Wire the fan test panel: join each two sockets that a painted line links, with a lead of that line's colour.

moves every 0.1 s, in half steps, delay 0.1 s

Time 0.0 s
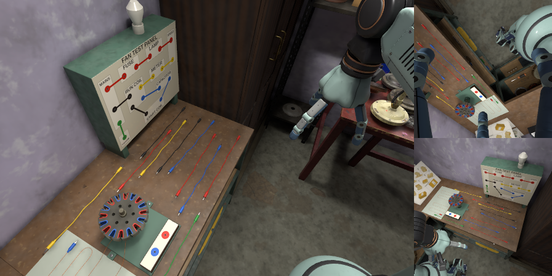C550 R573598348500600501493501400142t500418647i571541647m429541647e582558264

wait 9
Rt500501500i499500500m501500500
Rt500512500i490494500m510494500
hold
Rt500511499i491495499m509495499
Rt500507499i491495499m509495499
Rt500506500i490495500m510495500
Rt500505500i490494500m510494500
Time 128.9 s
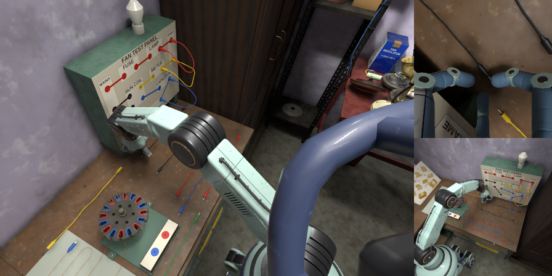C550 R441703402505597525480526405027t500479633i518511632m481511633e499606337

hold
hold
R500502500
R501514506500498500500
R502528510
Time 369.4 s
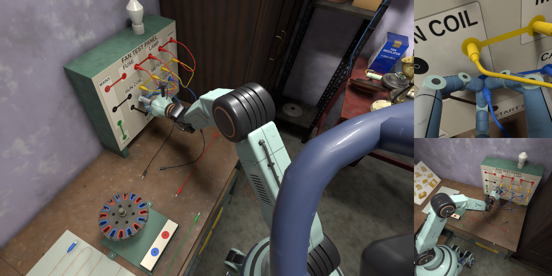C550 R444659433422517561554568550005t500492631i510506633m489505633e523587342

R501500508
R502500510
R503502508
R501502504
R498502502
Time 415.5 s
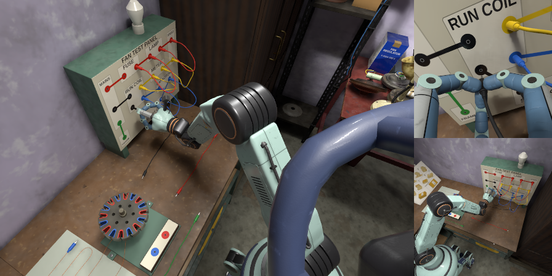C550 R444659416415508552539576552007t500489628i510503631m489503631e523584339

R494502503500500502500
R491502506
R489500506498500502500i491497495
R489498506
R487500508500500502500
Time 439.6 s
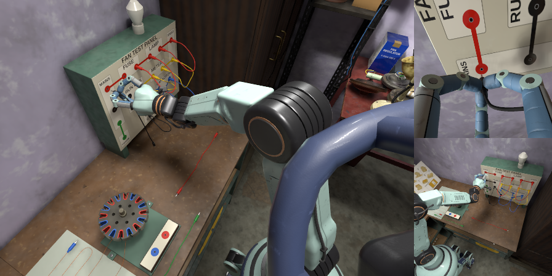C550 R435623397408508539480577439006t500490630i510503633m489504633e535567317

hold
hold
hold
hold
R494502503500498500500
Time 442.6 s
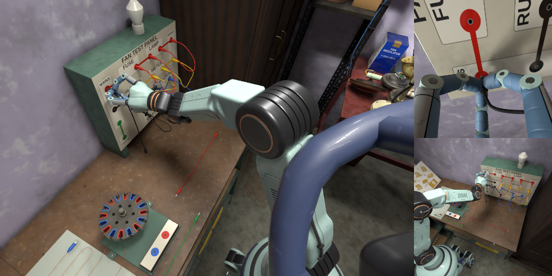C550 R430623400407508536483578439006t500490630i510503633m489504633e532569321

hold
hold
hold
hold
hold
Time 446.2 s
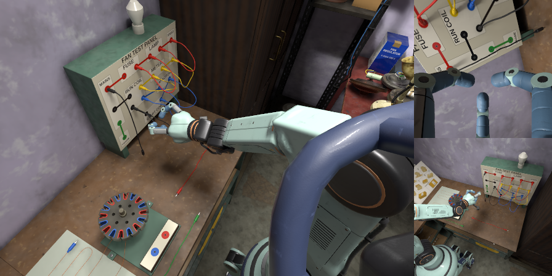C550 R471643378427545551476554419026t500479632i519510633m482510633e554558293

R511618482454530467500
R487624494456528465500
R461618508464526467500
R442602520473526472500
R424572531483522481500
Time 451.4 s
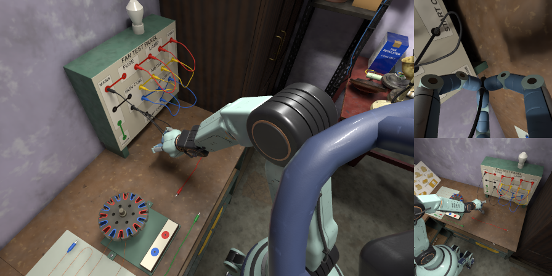C550 R470672387440564548501561421006t500489631i509505632m490505632e539564312

R539434518557464503500
R527430528561466504500
R510430537563468504500
R493436546563472504500
R466446554562472506500
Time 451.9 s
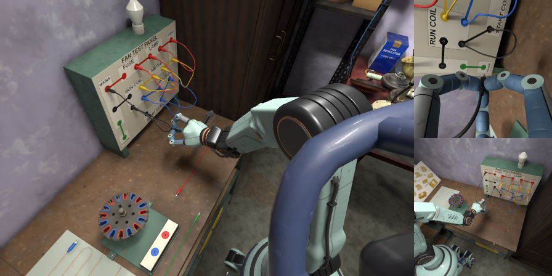C550 R477653394422533553518593469006t500489631i509505632m490505632e544563314

R437458559556472509500
R411478563540476510500
R397492562524480508500
R401502553513486508500
R414508544510490509500
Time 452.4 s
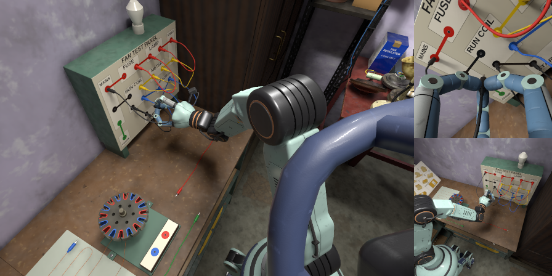C550 R457644409409508542513599511006t500489631i510505632m490505632e533574332

R431510536507492507500
R448510527505494503500
R470506513
R490502504500500502500
Rt500506497m508493494
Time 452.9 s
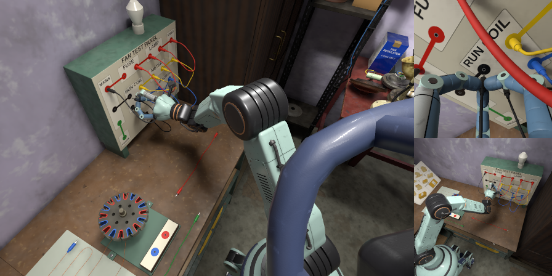C550 R443645416407502537509598516006t500489631i509505632m490505632e528582339

hold
hold
R496500503499500506500
R495500505500500510500
R491502508
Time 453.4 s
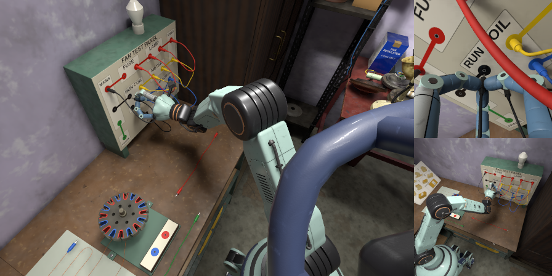C550 R442645416407499537505599516006t500489632i509505632m490505632e527583341

R489500508
R489500506
R490500504
R494500503
hold
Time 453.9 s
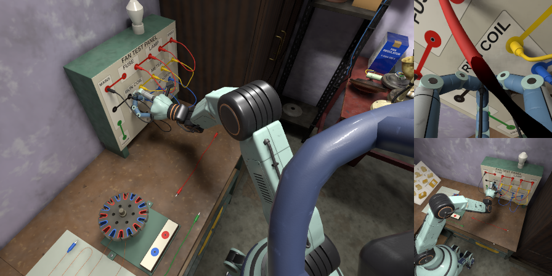C550 R440645418407497537504599516006t500489631i509505631m490505632e526585342

R496500501
hold
Rt500508495i489494491m511492492
R492500503t500514490i482490483m518488483
R487500506t500517487i479488478m522486479
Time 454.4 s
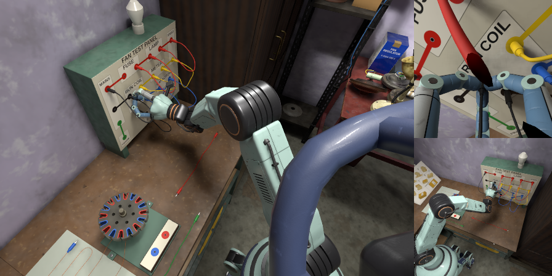C550 R440645418407497537504599516006t500489631i509505631m490505632e525585342

R485500507
R483500507
R483500509m522486479
R480500511
R476500512
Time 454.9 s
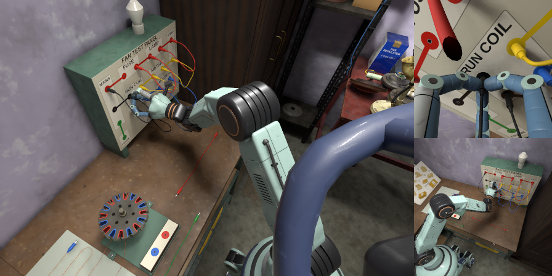C550 R438645419407497537504599516006t500489631i509505631m490505631e525586342

R474502512m523487478
R479502509
hold
hold
R492500503t500509494i488493491m514493490
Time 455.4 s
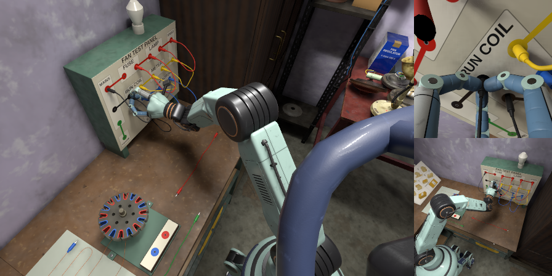C550 R437645419407497537504599516006t500489631i509505630m489505632e524587343

R500500500t500500501i499500500m501500500
R500500500t500498500i501501500m499501500
R500500500t500495500i503502500m497502500
Rm497501500
hold
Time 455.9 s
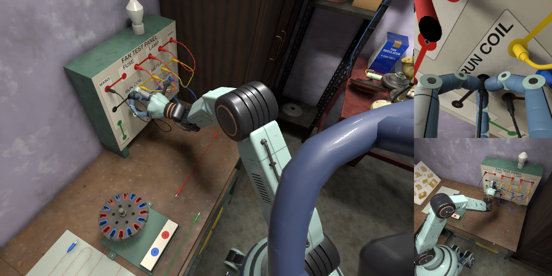C550 R437645419407497537504599516011t500486631i510507630m487506632e524586342

Ri502501500m498501500
R506502499498502500500t500496501i506503501m495504500
R531504493495504497500t500495501
R561504486493508493500i505503502m497503501
R592506479489512492500t500498501
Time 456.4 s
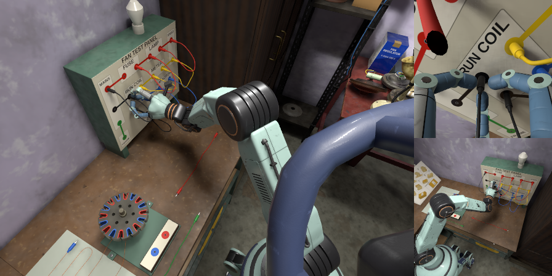C550 R442646418408500539506599514023t500480632i516510631m482509632e527582340

R609508474487516492500
R617506461486518490500
R611498449488520490500i501500500
R603482438490520491500
R588462431495518495500
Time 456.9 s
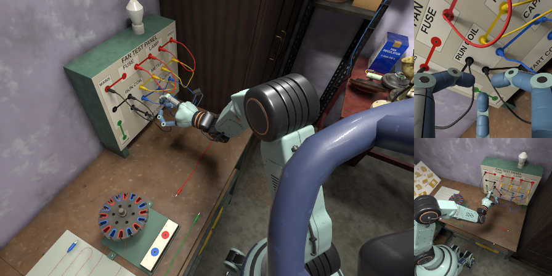C550 R471647409416512553515599501026t500479633i518511632m482510633e540568325

R561436427502514500500
R527416429509508503500
R496408426511500506500
R468418428511492508500
R428448445507486507500
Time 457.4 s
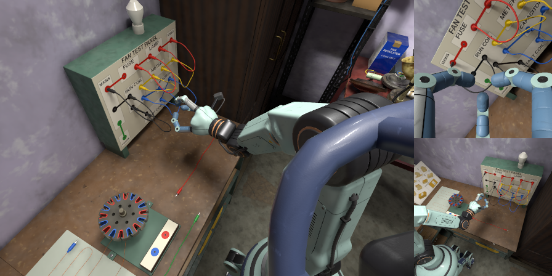C550 R481628389420507559513599505026t500479633i518511632m482510633e552558296

R398480472501484504500
R384496511499484504500
R385502539501488506500
R395504550503492506500
R408502547503492506500
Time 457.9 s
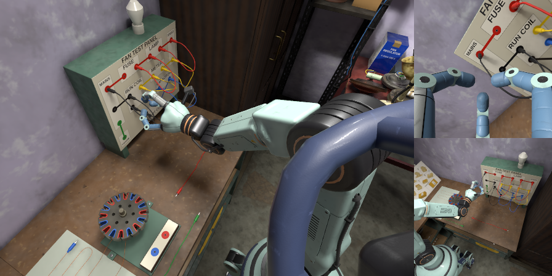C550 R453623388413502550507599508026t500479633i518511632m482510633e542562308

R428502540503494506500
R446502531505496503500
R471502519
hold
hold
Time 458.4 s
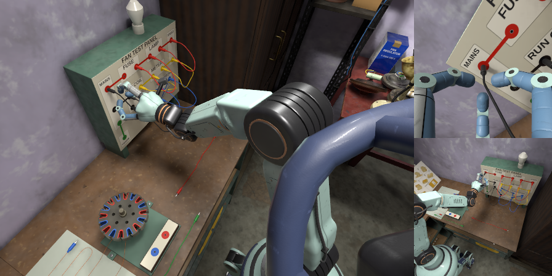C550 R438623396411499546504599511026t500479633i518511632m482510633e534567316

hold
R487500508
R472500515500500502500
R466502518
R468500517
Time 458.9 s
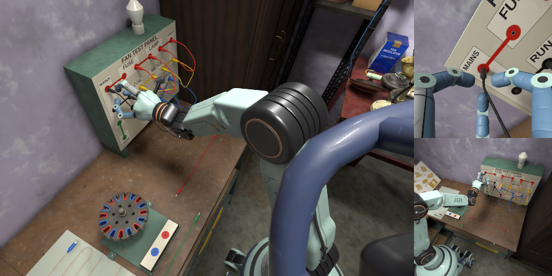C550 R434623398411498546503599511026t500479633i518511632m482510633e531569318

R476500512
R483500509
R491500506
hold
hold
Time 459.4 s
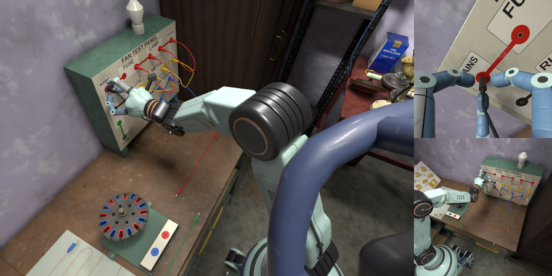C550 R429623401411498546503599511026t500479633i518511632m482510633e529570320

Rt500505500i496498500m505498500
hold
Rt500505500i496498500m505497500
Rt500504500i496498500m505497500
Rt500504500i496498500m505497500
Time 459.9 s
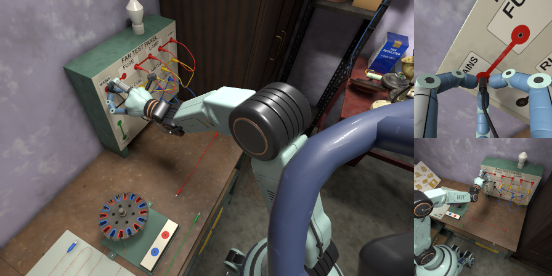C550 R429623400411498546503599511015t500485633i514508632m487508633e529570320

Rt500504500i496498500m505497500
Rt500504500i496497500m502498500
Rt500500499i496497500m500500499
Rt500500499i500499500m502499499
Rt500507495i491495493m511493492
Rt500514491i485491486m519489485
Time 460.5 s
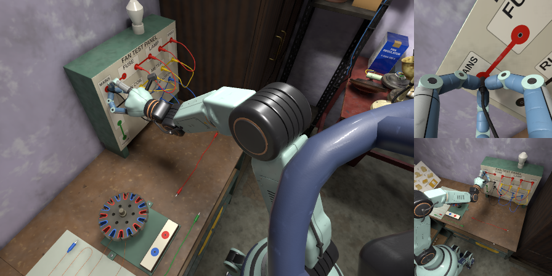C550 R429623400411498546503599511007t500488632i510506632m490506633e529570320

Rt500514490i483491485m519489483
Rm518489484
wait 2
R506498497
R511498494
R517498493t500514489i482489483m520488481
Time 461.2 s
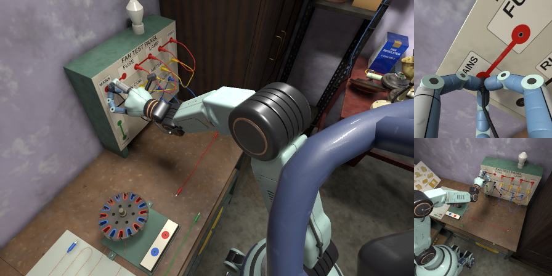C550 R429623400411498546503599511005t500489632i509506632m491505633e529570320

R523500490t500516488i480488480m522487478
R526512488507500495500t500517486i478487477m524485475
R524528486518500487500t500516487i479488479m522486477
R513540492535500478500t500512491i483490485m518488483
R504548497550500472500
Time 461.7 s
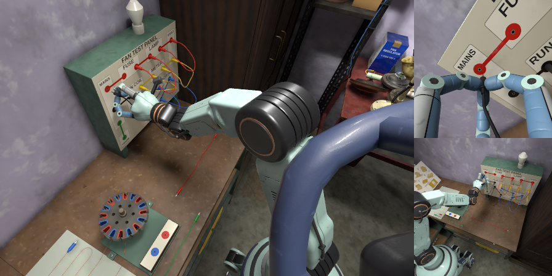C550 R435627397411499546509597520005t500489632i510506632m491506633e531569320

R500552500560498470500t500513490i483490484m519488482
R500552502560498470500t500515488i480489481m521487479
R500546502554500473500t500517487i479488479m522486477
R498544500547500478500t500517486i478487477m523485475
R492540503532500485500
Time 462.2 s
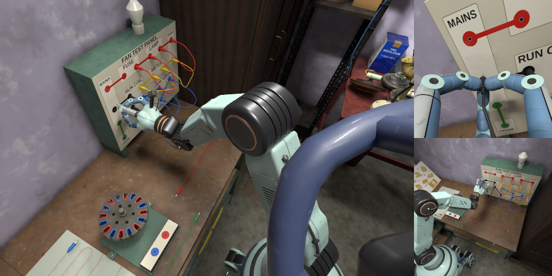C550 R435640398411498545532569565005t500489632i509506632m491505633e525575326

R489530506517500491500
R490516504t500514489i481489482m520487480
Rt500512491i484491485m518489483
R500500500
hold
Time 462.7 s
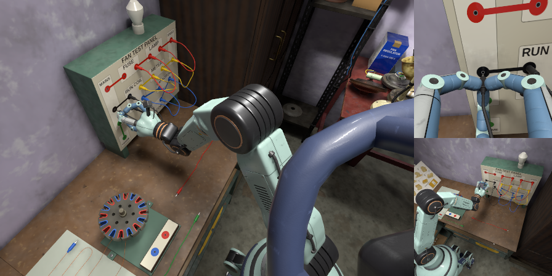C550 R433645398411498545535559573005t500489632i510506632m491505633e522578329

R500500500500500498500
R496500501499504496500
R494500501497506494500
R492500503497506496500
R491498506
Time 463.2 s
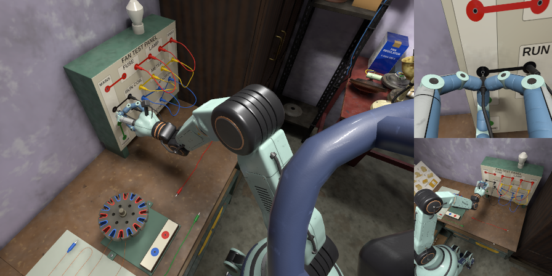C550 R432645399412501548540559571005t500489632i510506632m491505633e522577328

R489500506
R489500506
hold
hold
hold
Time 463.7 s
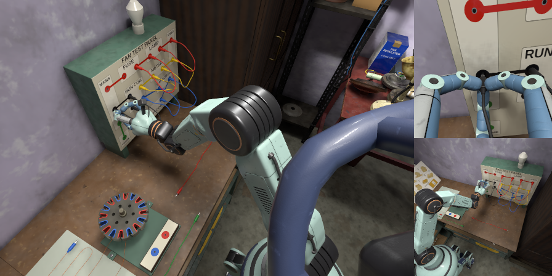C550 R430645400413501549540559571005t500489632i509506632m491505633e521578328

R494500503
R491500506
R489500508t500513491i483490484m518488482
R487500508t500512491i484490485m517488483
R485500509t500514490i482489483m519487481
R483500509t500516488i480488480m521486478
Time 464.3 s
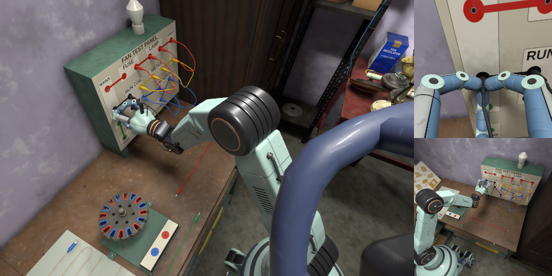C550 R429645401413501549540559571006t500489632i509506632m491505632e520579329

R483500509t500517487i478487478m523486476
R481500509
Rt500518486m524486476
R481500509
hold
hold
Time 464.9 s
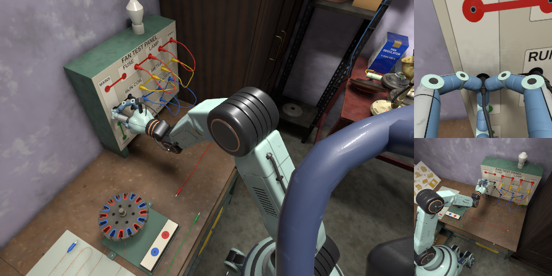C550 R428645401413501549540559570006t500489631i509506631m491505632e520580329

R491500506t500509494i488492491m514492490
R500500500t500499500i499500500m501500500
R500500500t500498500i501501500m499501500
R500500500t500496500i503502500m496502500
Rt500494500i505503500m494503500
Ri505503501m494503500
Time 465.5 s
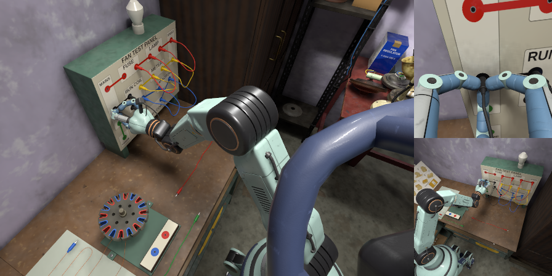C550 R428645401413501549540559571011t500486632i511507632m489507633e520579329

Rt500497501i503501501m496502500
R503498495t500496501i505502501m496503500
R523494478498500498500m497502500
R548488458495500495500
R571480438495502493500
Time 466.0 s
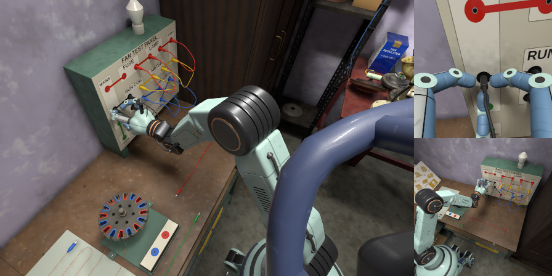C550 R432645398413502549541559570025t500480633i518510633m482510633e524575325

R585478427492502491500
R594484430490498486500
R596492442486494476500
R594500452485492468500
R592508457487492460500
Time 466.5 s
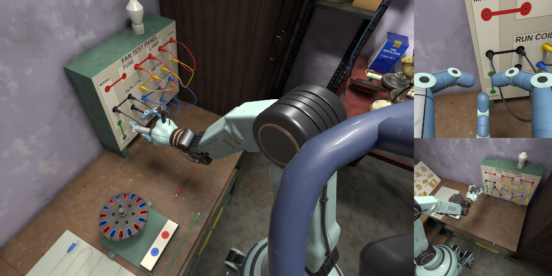C550 R456642381413520546548558565026t500479633i519511633m482511633e544561306

R588522465489492457500
R579532477491494457500
R569540489493496457500
R564546496493496459500
R562548498494494462500
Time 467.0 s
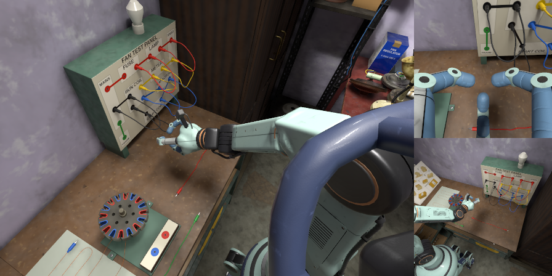C550 R477650373426554539564542565027t500479633i519511633m482511633e554558293

R561550498493492467500
R559552499489490469500
R554554497483490470500
R548560496477486471500
R540570497473482472500
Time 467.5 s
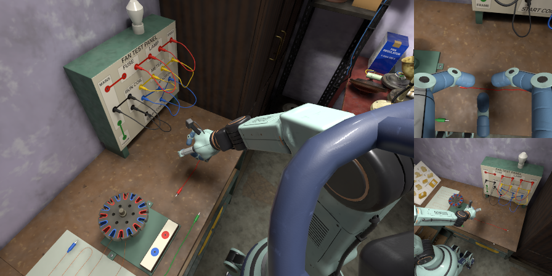C550 R494665373442577526569529567027t500479633i519511633m482511633e551558298

R517578495469474471500
R495584493467468469500
R474586488468462467500
R461586484470458466500
R456578479478466475500
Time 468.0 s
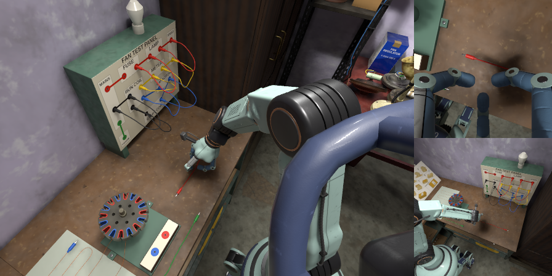C550 R495688369466593488557531576027t500479633i519511633m482511633e537569324

R457574473483474483500
R465562471488484490500
R474548476491490495500
R486526486496494499500
hold
